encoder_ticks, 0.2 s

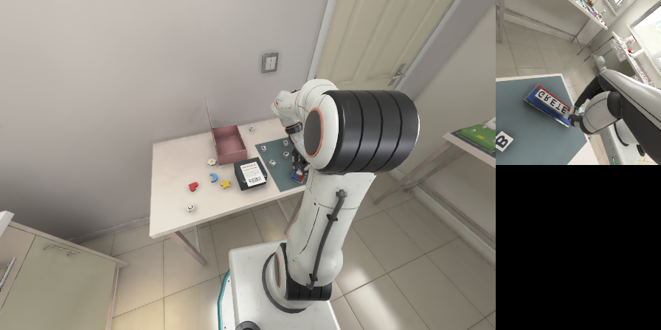R joints 11 10 110 -59 106 95, 426 -172 64, -9 10 -99, -70 -72 -1, 9, tips 21 45 176, 22 86 178, 10 64 89, -14 61 80, -31 59 73. Torso joints 430. Base. Camera 17 142 633, 64 -12 -76, -18 -98 0
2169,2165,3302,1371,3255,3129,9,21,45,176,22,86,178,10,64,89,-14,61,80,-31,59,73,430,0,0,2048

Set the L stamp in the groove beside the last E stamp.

2171,2173,3304,1376,3249,3134,0,22,54,174,23,78,176,9,64,89,-15,60,79,-30,59,73,431,0,0,2048
